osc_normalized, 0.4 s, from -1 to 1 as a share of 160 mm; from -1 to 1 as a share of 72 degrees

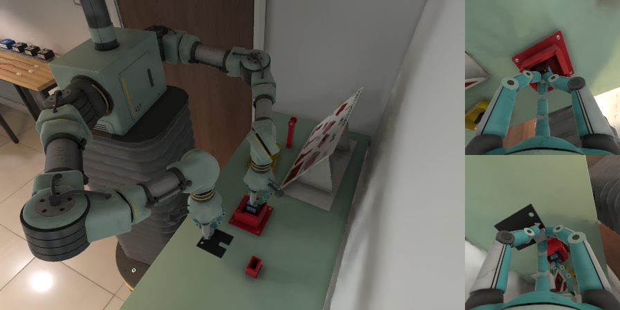R 410 -261 159, 0 0 -100, -37 93 0, 13, tips 0 -14 146, 12 7 147, -13 7 146. L 497 -73 83, -3 -7 -100, -9 -99 7, 5, tips 0 9 146, 10 -6 147, -9 -5 147. Base. Camera 639 -656 860, -26 68 -69, 94 33 -3

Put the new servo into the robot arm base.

[-0.001, -0.002, 0.000, 0.000, 0.000, 0.000, 1.00, 0.000, 0.000, 0.000, 0.000, 0.000, 0.000, 0.000, 0.000, 0.000, 0.000, -0.040, -0.039, 0.055, -0.006, 0.000, 1.00, 0.000, 0.000, 0.000, 0.000, 0.000, 0.000, 0.000, 0.000, 0.000, 0.000, 0.000, 0.000]
